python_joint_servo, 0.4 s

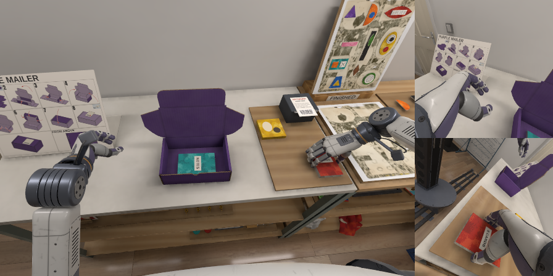R joints 45 67 -65 62 122 -76 -110, 456 -481 873, 0 1 -100, 0 100 1, 80, tips 15 0 125, 21 94 126, 4 95 125, -12 95 122, -28 104 102. L joints -6 11 1 139 2 -73 63, 488 231 1041, 53 -42 -73, -72 -68 -13, 30, tips 15 -24 124, 24 -69 126, 6 -69 125, -10 -40 67, -21 -39 60. Torso joints 797. Base. Head -6 52. Camera 124 -7 1502, 61 -6 -79, -10 -100 0
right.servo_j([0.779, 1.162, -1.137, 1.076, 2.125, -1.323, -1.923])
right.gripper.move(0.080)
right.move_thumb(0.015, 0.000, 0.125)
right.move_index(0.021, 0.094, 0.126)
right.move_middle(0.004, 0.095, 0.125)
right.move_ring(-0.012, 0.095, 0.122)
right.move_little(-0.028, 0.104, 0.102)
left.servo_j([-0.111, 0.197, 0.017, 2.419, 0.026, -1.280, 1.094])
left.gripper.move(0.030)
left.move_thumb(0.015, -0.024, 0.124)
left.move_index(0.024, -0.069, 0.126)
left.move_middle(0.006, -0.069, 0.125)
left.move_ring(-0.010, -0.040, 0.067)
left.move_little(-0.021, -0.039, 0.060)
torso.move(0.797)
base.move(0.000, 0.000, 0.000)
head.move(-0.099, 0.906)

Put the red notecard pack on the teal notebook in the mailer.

right.servo_j([0.793, 1.187, -1.129, 1.116, 2.118, -1.333, -1.890])
right.gripper.move(0.065)
right.move_thumb(0.015, 0.020, 0.125)
right.move_index(0.021, 0.084, 0.127)
right.move_middle(0.004, 0.087, 0.125)
right.move_ring(-0.013, 0.092, 0.122)
right.move_little(-0.028, 0.104, 0.103)
left.servo_j([-0.113, 0.198, 0.018, 2.421, 0.028, -1.280, 1.094])
left.move_ring(-0.010, -0.041, 0.066)
